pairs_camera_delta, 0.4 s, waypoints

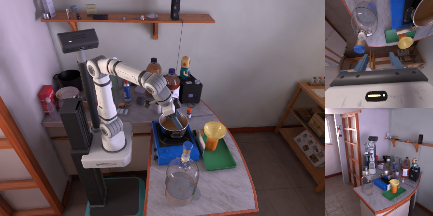R 76 58 950, 46 69 55, 1 -63 78, 62. Base. Camera 2037, 4 -77 -63

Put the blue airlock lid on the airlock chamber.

position x=-7 y=-14 z=+7 rotation rx=+0.3 ry=-0.2 rz=+0.0 | base forward=+0 left=+0 turn_left=+0.0
